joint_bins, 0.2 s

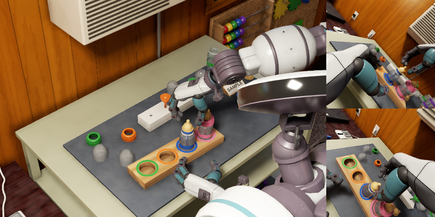R joints 133 65 -110 129 62 -53 47, 635 -199 164, 0 -2 -100, 90 44 -1, 47, tips 21 23 153, 30 90 154, 6 90 155. L joints 50 23 -78 130 -52 -85 151, 513 -131 91, 70 -68 -23, -69 -72 0, 69, tips 21 -13 153, 30 -102 155, 6 -102 155. Torso joints 387. Base. Camera -217 691 1269, 56 -51 -66, -67 -74 1

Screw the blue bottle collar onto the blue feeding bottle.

135 143 129 117 169 140 61 142 128 123 128 128 134 128 128 134 128 128 127 128 127 128 128 128 147 128 128 128 128 128 128 128 128 128 128 128 128 128
